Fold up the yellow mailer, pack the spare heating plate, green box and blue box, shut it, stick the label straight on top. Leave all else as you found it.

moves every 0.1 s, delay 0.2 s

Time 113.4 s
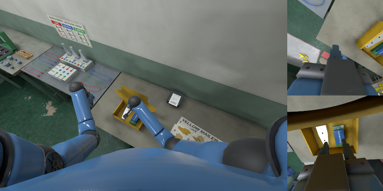C559 R481700336494598518587514453045e534649265 L398694345499600500600501496000e429647273

B495543474
B494546471
B494548470
B494549470
B494549470
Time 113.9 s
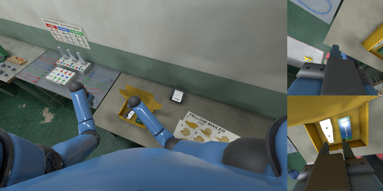C559 R482700337495598518587514453045e535649265 L399694345499600500600501496000e429647273

B494547470
B494545472
B495541475
B495536478
B496530481
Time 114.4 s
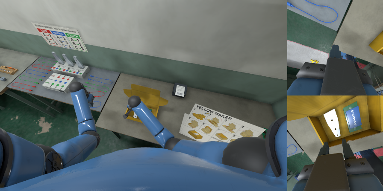C559 R482700337495598518587513453045e536649265 L399694345500600500600500496000e430647273

B497524485
B498516490
B498508495
hold
hold
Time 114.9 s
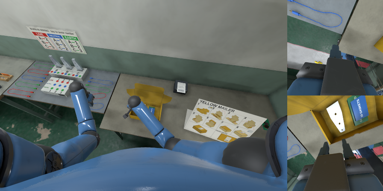C559 R482700337495598518587513453045e538649265 L399694345500600500600500496000e433647273

hold
hold
hold
hold
R518495492498507505500 L522495509501504491500
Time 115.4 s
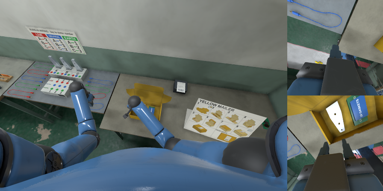C559 R482700337494598518587514453045e537649265 L399694345499600500600501496000e431647273

R538491485496514511500 L545490518501508483500
R546490483496516514500 L554487521502509480500
R547489484496517514500 L555486520502509479500
R546487487495518514500 L553486520502509479500
R544486491494519515500 L551487521502509479500
